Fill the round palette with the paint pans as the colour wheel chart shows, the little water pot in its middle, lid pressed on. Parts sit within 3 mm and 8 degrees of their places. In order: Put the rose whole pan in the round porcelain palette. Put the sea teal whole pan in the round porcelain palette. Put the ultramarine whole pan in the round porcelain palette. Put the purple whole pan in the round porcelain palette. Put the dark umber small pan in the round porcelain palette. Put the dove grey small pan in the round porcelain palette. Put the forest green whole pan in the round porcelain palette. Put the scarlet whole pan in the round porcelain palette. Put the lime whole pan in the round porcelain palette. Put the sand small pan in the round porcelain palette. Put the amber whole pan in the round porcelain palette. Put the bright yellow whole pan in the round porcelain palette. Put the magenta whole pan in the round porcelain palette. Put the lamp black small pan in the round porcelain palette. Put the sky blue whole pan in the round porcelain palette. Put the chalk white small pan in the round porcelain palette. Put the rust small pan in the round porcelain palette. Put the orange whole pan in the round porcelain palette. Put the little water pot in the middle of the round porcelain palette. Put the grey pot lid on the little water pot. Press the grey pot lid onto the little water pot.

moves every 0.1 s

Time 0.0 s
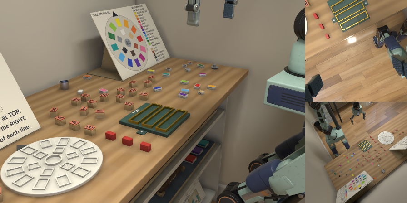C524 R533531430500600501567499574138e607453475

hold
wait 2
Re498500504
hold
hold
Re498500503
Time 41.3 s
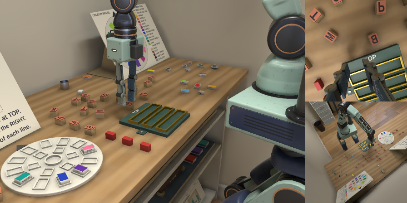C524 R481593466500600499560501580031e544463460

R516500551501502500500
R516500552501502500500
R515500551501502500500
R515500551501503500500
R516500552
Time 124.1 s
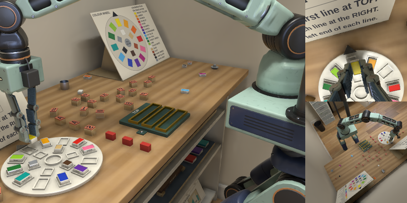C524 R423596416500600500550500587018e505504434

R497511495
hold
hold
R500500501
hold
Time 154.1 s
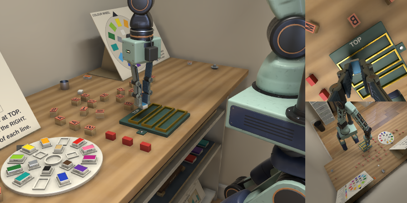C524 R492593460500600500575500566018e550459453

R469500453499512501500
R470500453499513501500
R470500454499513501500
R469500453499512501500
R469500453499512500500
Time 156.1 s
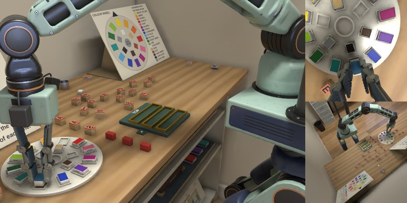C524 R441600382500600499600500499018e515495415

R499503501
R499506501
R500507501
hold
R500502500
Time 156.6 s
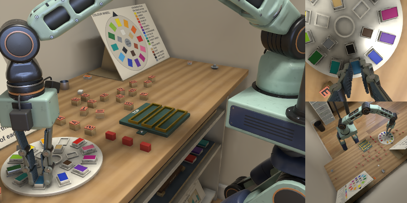C524 R441602382500600499600500499018e514496415

hold
hold
R500500500
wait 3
R500500500500500500515
R500500500500500500507
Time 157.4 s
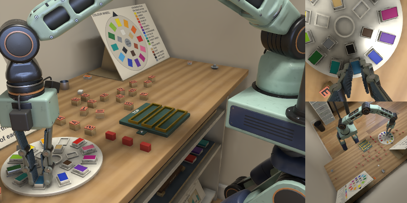C524 R441602382500600500600500499021e514496415

hold
hold
R500496501
R500485505
R499477515500500500506
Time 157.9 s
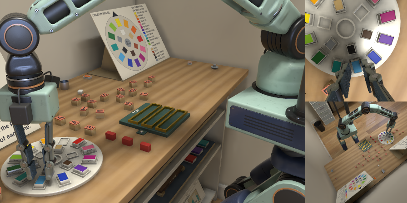C524 R441598384500600499600500499025e515495415

R498480533
R497488547
R497494553500501500500
R497497554
R496499553
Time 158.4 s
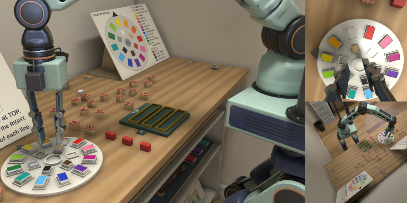C524 R439593410499600499600501498031e517486428

R496500553501501499500
R497500553
R497500553
R497500552
R497500553500501500500
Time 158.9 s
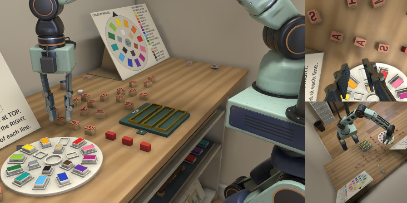C524 R437593439500600500600500498031e516484441

R497500553
R497500554
R497500553
R497500554501501500500
R497500553
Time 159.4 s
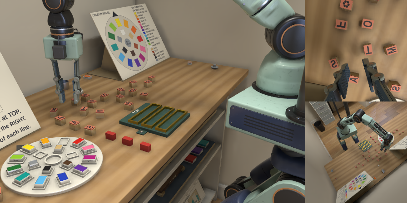C524 R436593469500600499600500496031e515487454

R497500553
R497501553
R497501552500501500500
R497501553
R497502554
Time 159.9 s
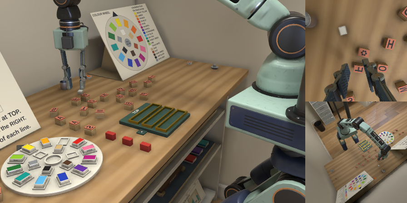C524 R434593498501600499600499495031e512495468

R497504552501501501500
R497508545
R498514530
R499515515
R499509505
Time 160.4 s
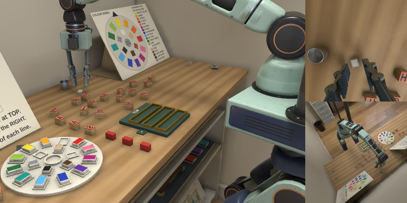C524 R433599515500600499600500494031e510506479

hold
hold
hold
hold
R499505500
R498510500500501500500
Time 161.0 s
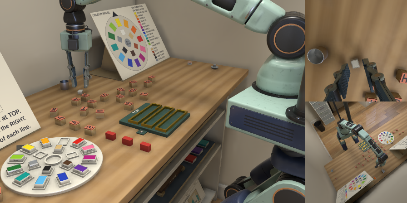C524 R433599515500600500600500494031e510507479

R499513500
R500512500
R500507500
R500503500
hold
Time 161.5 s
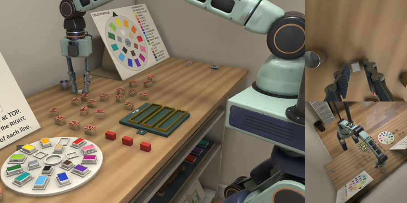C524 R433604515500600500600500493031e509509479

hold
R500500500500500500479
hold
hold
hold
hold
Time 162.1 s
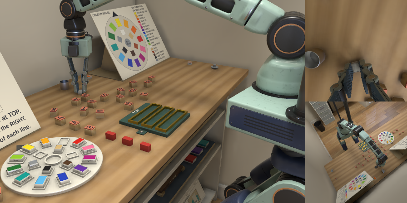C524 R433604515500600500600500493016e509509479

hold
R500498500
R500486499500499500500
R500474495500497500500
R499473478500492500500
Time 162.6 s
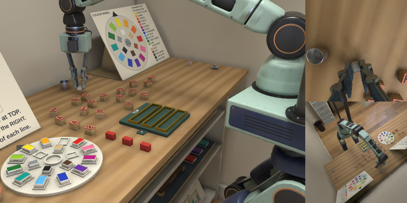C524 R433600515500600500600500495016e510506479

R499481460500488499500
R499489450500485499500
R500495448500485499500
R499498448500485500500
R499499447500485500500
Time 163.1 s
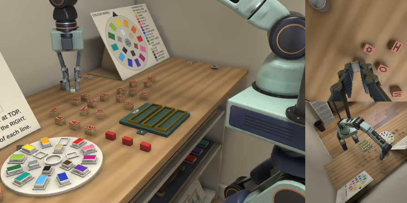C524 R432593489500600500598500522016e512494466

R499500446499484500500
R499500447499485499500
R499500447499485499500
R499500446500485500500
R500500447500485500500
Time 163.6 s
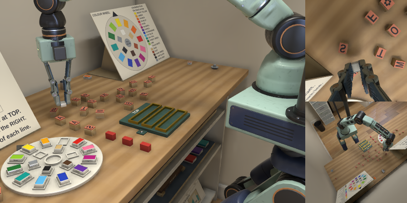C524 R432593459500600500587500549016e513490454

R499500448500485500500
R499500447499484500500
R499500447499485500500
R499501447500485500500
R500502447500485500500
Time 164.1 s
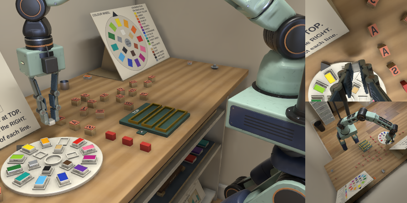C524 R431593430501600500569500573016e511491442

R500505449500485500500
R499509454499486500500
R499515468499490500500
R499518483500494501500
R500512494
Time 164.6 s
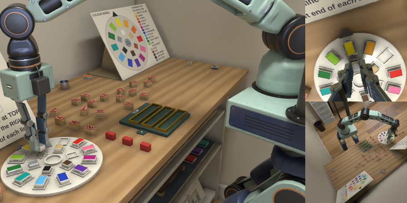C524 R431599410501600500551499586016e509497433

hold
R500500500499500500500
hold
hold
R500501501
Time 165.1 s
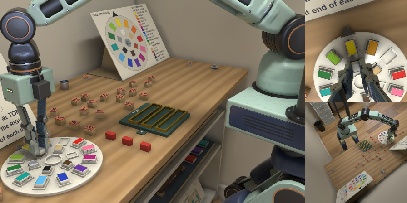C524 R431600409500600499551500586016e508497433

R500503501
R500506500
R500507500
R500505500
hold
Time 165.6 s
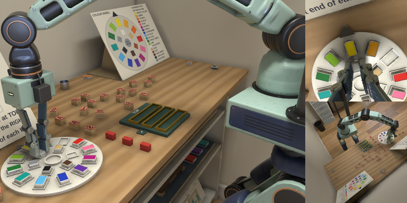C524 R431602409500600499551501586016e508498433

hold
R500500500
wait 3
R500501500500500500515
R500501500500500500507
hold
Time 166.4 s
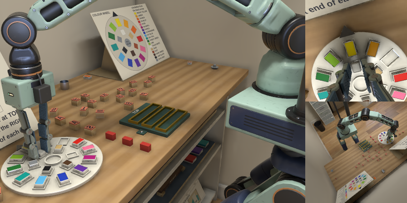C524 R431602409500600499551500586023e508498433

hold
R501494502
R503483506501501500500
R509476515501503500508
R517480531500506500500
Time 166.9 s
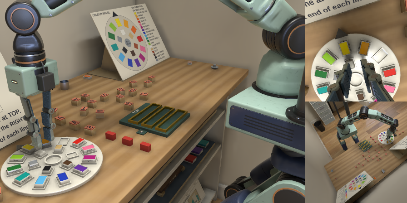C524 R434595414500600500554500584027e511493435

R524488544500508500500
R527494548500509499500
R528497547500509499500
R527499548500508499500
R527500548500508499500
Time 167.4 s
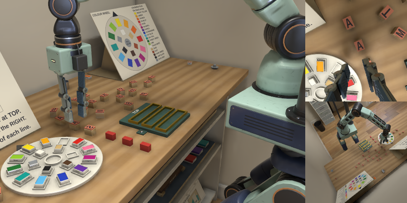C524 R447593438500600500565500576031e522478447

R528500548500508499500
R528500549500508500500
R528500549500509500500
R527500548500509499500
R527500549501508499500
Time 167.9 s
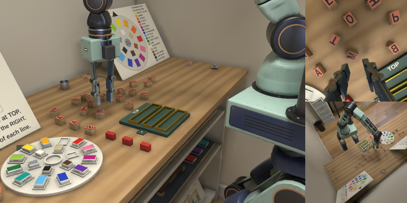C524 R464593467500600499578501563031e532470457

R528500549501508499500
R528500548500509499500
R527500548500509500500
R528500549501508500500
R528499549501508499500
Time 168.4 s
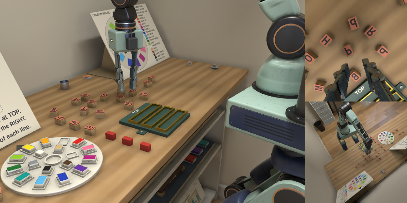C524 R480593494500600500587500549031e540466466

R527500548500508499500
R527501549500509500500
R528500549501509500500
R528500548501508500500
R528500549500508500500
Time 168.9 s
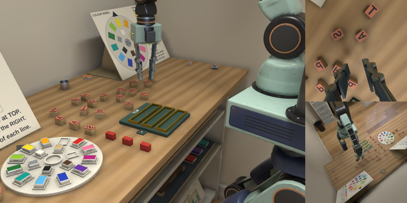C524 R495593520500600500594500535031e546467475

R528500548500508499500
R528500548501509499500
R528500548501509500500
R528500549500508500500
R528500549500508500500
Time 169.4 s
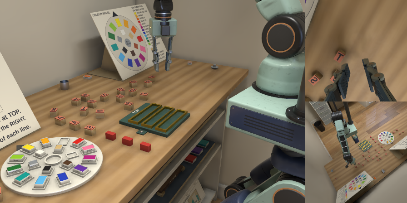C524 R510593547500600499598500519031e549471487

R527500548501509500500
R528500549501509500500
R528501547501508500500
R528501549501508500500
R527500548501508500500
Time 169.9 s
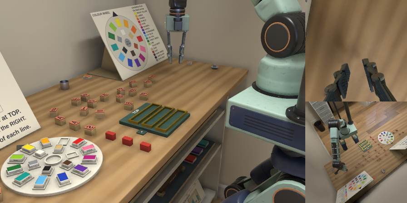C524 R524593571500600499600500504031e553479501

R528500548500509500500
R528501548500509500500
R528502548501508500500
R527504547501508500500
R525508543501508500500
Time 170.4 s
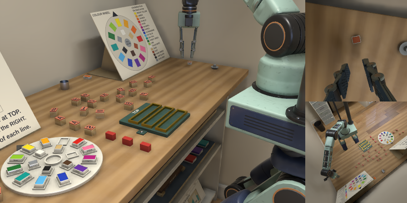C524 R541594600500600499599500487031e558495517

R517515530501506500500
R509515516
R503508507
hold
R499500500501501500500
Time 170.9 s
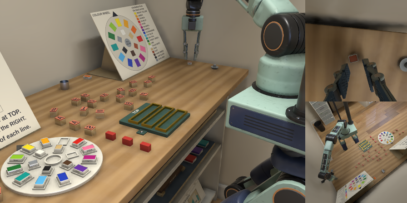C524 R544599606500600499599500483031e560505524

hold
hold
R500496500500490499500
R500493500499479498500
R500494501499474497500
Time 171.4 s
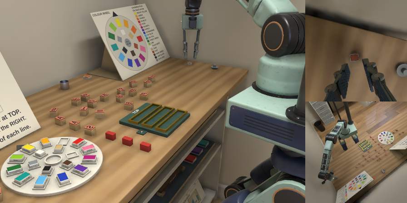C524 R544597606502600499600498503031e561505524

R500497502499471497500
R499498504498470497500
R500499504498470496500
R499501504498470497500
R499501504497470497500
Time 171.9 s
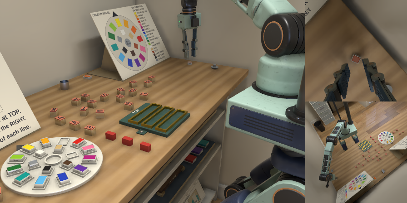C524 R544596608508600499582494557031e560509526

R500502504496470497500
R500504503496470497500
R500504502496470497500
R500504502496470497500
R499505501496470498500
